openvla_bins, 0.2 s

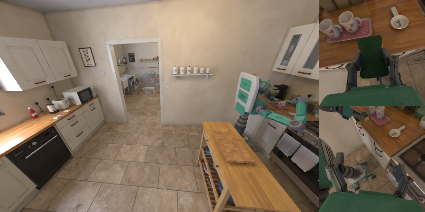R 1761 -23 1427, 46 22 86, 65 57 -50, 116. L 1945 -93 1807, 75 63 23, -13 47 -88, 46. Base. Camera 1008, -4 -89 -46

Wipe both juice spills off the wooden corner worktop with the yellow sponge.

128 128 128 128 128 128 255 128 128 128 128 128 128 98 146 128 128
